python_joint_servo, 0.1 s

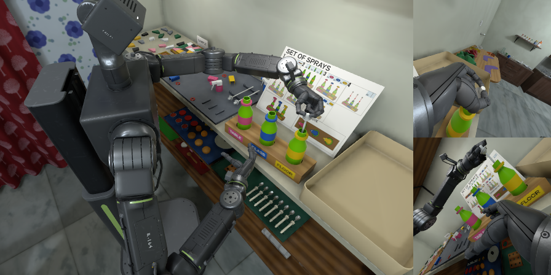R joints -9 48 -21 127 119 -22 11, 375 -73 936, -14 99 0, 99 14 0, 81, tips 13 -10 103, 18 89 104, 3 90 105, -11 90 102, -24 88 86. L joints 81 17 -75 64 133 -46 15, 583 -109 1071, -52 -77 -38, -83 56 0, 3, tips 14 -27 90, 15 -47 92, 5 -37 53, -9 -36 47, -18 -35 43. Torso joints 681. Base. Camera 181 -604 1569, 12 69 -71, 98 -21 -4
right.servo_j([-0.150, 0.841, -0.366, 2.212, 2.083, -0.380, 0.191])
right.gripper.move(0.081)
right.move_thumb(0.013, -0.010, 0.103)
right.move_index(0.018, 0.089, 0.104)
right.move_middle(0.003, 0.090, 0.105)
right.move_ring(-0.011, 0.090, 0.102)
right.move_little(-0.024, 0.088, 0.086)
left.servo_j([1.408, 0.289, -1.305, 1.116, 2.325, -0.805, 0.264])
left.gripper.move(0.003)
left.move_thumb(0.014, -0.027, 0.090)
left.move_index(0.015, -0.047, 0.092)
left.move_middle(0.005, -0.037, 0.053)
left.move_ring(-0.009, -0.036, 0.047)
left.move_little(-0.018, -0.035, 0.043)
torso.move(0.681)
base.move(0.000, 0.000, 0.000)

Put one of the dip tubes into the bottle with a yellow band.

left.servo_j([1.342, 0.284, -1.325, 1.097, 2.348, -0.782, 0.174])
left.gripper.move(0.000)
left.move_thumb(0.015, -0.031, 0.089)
left.move_index(0.017, -0.043, 0.089)
left.move_middle(0.005, -0.038, 0.053)
left.move_ring(-0.009, -0.036, 0.046)
